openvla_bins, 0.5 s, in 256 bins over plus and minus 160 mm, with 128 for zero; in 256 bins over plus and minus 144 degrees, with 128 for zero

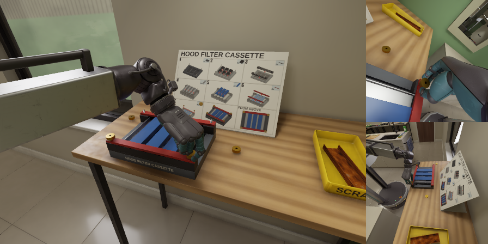R 19 83 532, 7 85 52, 81 26 -52, 20, tips 15 29 122, 24 65 123, 6 64 123, -8 29 64, -17 31 57. Base. Camera 425, -6 -86 -50

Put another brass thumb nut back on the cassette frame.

128 129 128 130 161 148 18 126 120 131 129 134 129 128 131 129 128 128 130 128 128 128 128 128 128
